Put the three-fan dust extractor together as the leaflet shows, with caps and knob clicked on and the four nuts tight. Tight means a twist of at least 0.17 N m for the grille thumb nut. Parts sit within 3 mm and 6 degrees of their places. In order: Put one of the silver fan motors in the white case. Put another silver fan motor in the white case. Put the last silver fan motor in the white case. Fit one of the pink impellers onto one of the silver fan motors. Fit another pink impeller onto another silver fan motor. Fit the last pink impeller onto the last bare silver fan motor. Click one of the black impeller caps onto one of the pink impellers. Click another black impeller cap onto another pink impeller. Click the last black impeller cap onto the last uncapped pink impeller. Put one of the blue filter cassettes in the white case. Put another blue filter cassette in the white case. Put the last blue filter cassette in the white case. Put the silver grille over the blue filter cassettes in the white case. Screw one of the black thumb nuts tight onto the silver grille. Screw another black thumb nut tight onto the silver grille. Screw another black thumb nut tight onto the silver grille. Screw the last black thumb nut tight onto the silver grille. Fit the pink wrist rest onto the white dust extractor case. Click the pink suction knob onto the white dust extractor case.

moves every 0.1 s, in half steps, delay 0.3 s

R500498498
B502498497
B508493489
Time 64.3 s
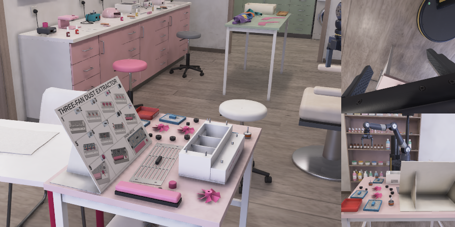C521 R671609666500600500536500407110e683546582

R498500498 B515487479
B522480468
B529474459
B535468450
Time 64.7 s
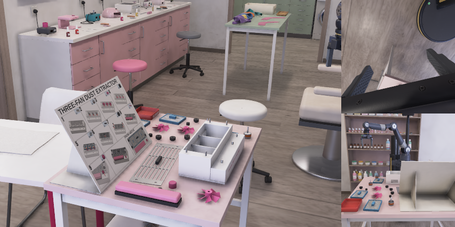C521 R671608667499600500534500406110e682546583

B540463442
B543458436
B545456432
B547454429
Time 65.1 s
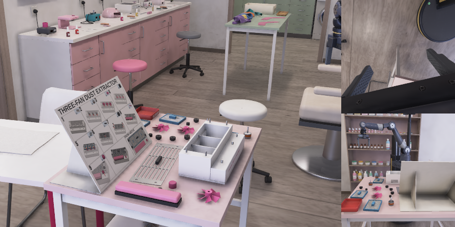C521 R673608679499600500518500402110e669546595

B550452427
B549453428
B547455430
B545457433
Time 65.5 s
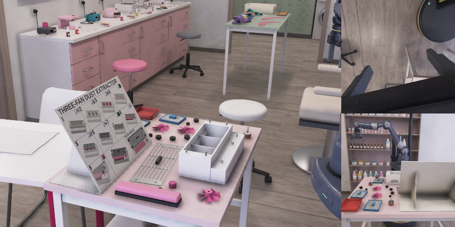C521 R679608695499600500497500400110e657546613

B541461439
B537465445
B532470454
B526477463
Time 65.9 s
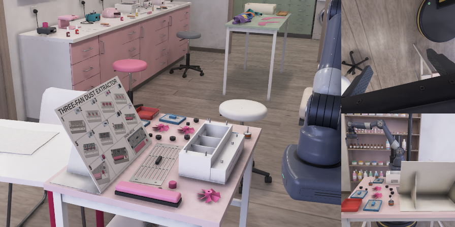C521 R687609709500600500477500403110e650546633

B519483473
B511490483
B504496493
hold
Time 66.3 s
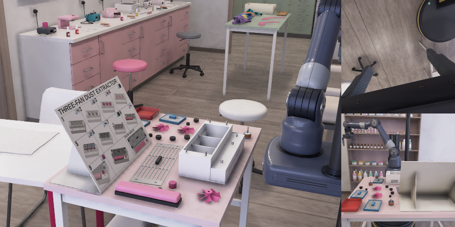C521 R692609716499600500466500406110e647546643

hold
hold
hold
hold
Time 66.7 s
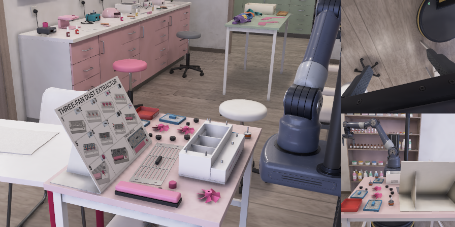C521 R694608716500600500464500407110e647546646

R482506489
R464512479
R440520467
R425528457
R416532452
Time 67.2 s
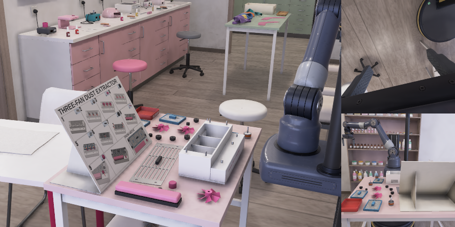C521 R692610715499600500465500406110e645544643

R414534450
R411534449
R414532450500498500460
R414532450500498500460
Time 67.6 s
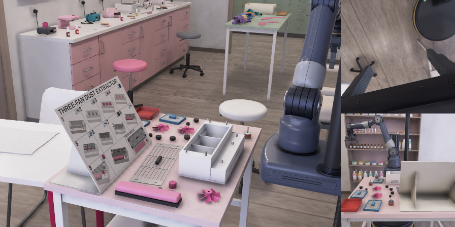C521 R675616706500600500464500407110e634536632

R414534450500500500460
R414534450498500500460
R414534450498500502463
R416534452500500502500
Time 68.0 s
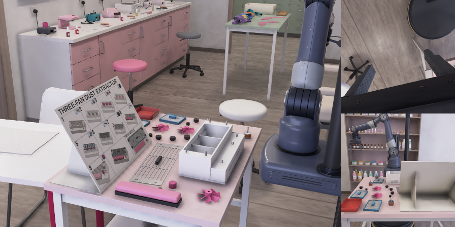C521 R657624695500600501465501406091e626531621

R416534452
R416532452
R414534452
R414534452
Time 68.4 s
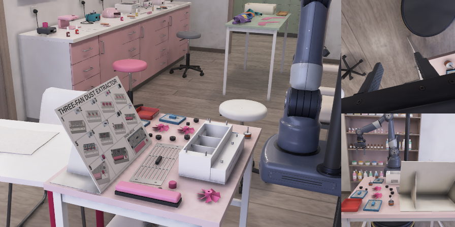C521 R638631685500600500465500406055e620530612

R416534452500498500500
R414534450
R414534452
R414534452
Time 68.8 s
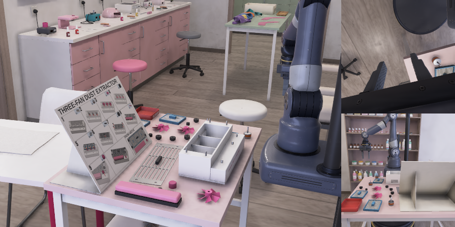C521 R621638676500600500465500406050e618529607

R414534452
R416536454
R420538455
R438536467
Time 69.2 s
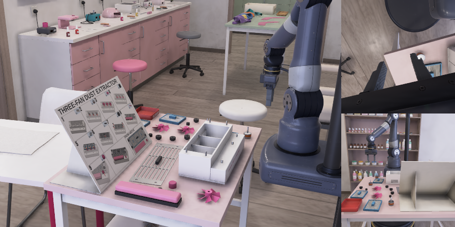C521 R600647663501600500466501406050e616529605

R460532480
R480518491
R493506497
hold
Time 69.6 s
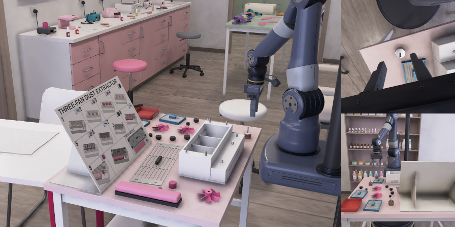C521 R586654655501600501466501406050e613529609

R500500502
hold
hold
R500498502
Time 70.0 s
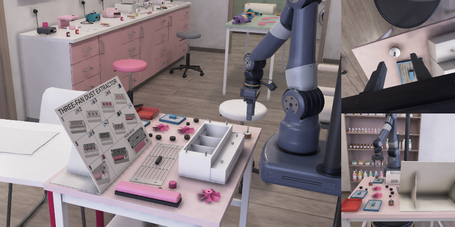C521 R584656654500600500466500406050e611530611

hold
R500500502
hold
hold
hold
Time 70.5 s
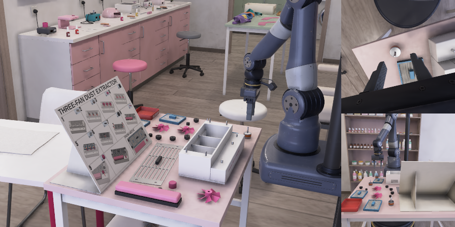C521 R584656654500600500466500406050e611530611

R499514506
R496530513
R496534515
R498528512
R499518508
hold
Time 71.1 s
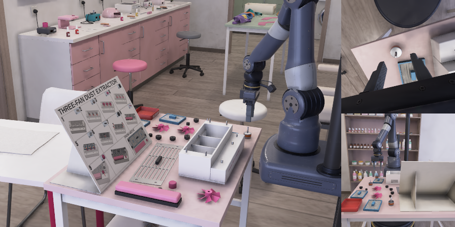C521 R583660656500600500466500406050e608531616

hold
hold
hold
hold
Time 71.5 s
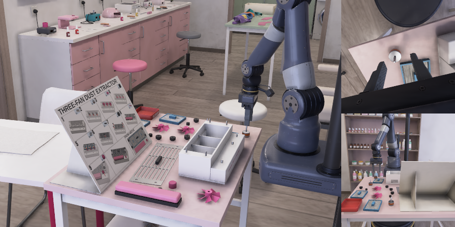C521 R583664658500600500466500406050e605532621

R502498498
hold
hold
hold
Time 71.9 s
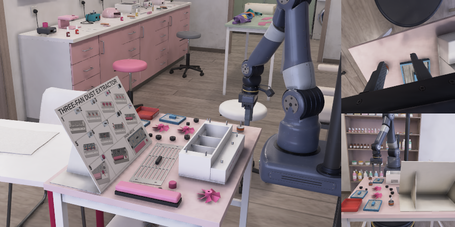C521 R583664658500600500466500406050e605532621

R497488507
R495478517
R490480538
R484488557
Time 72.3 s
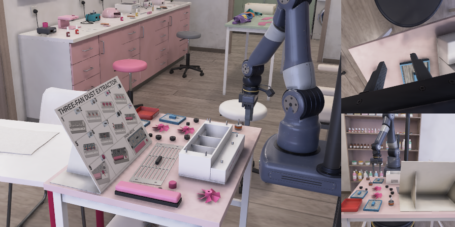C521 R583662658500600500466500406050e606532620

R479500574
R478510578
R481518564
R490520538
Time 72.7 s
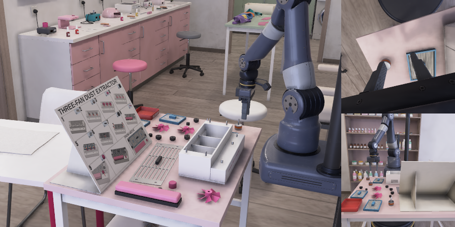C521 R580660669500600500466500406050e604533625

R495514517
hold
hold
R502498500
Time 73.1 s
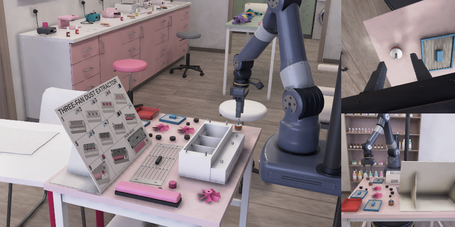C521 R577664679500600500466500406050e600537634

R502502502
R503518504
R501532506
R500534502
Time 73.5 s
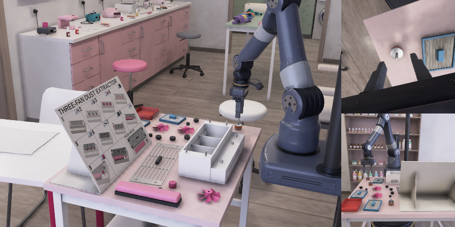C521 R577664679500600500466500406050e600537634

R500528500
R500516500
hold
hold
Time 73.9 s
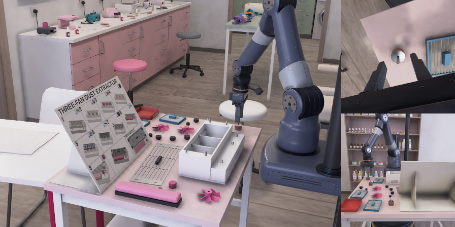C521 R577671680500600500466500406050e597540640

hold
R502508500
R502518500
R500524498
R500522498
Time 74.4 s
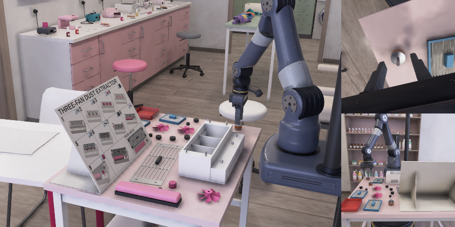C521 R577672680500600500466500406050e597540640

R500514500
hold
R502500500500500502500
hold
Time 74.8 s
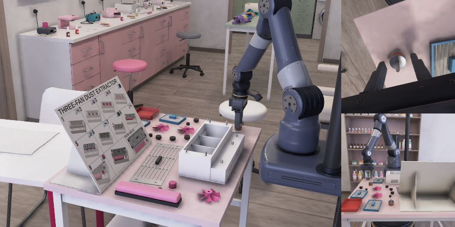C521 R577677680500600500466500406050e595543644

hold
R500498498500500500472
hold
hold
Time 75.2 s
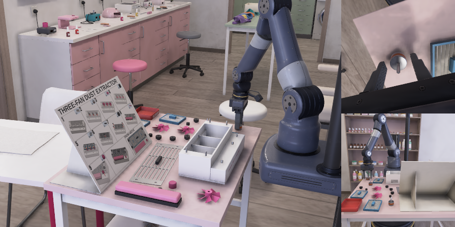C521 R577677680500600500466500406050e595543644

R500500500
hold
hold
hold
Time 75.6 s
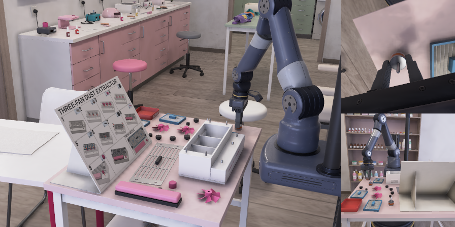C521 R577676680500600500466500406031e595543644

hold
R500482500
R500460498
R494438487
R489428479
R491450483
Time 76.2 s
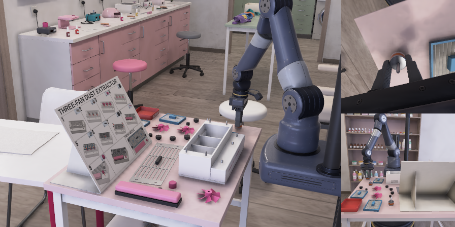C521 R577673680500600500466500406030e597541641

R499484494
hold
hold
R486472476
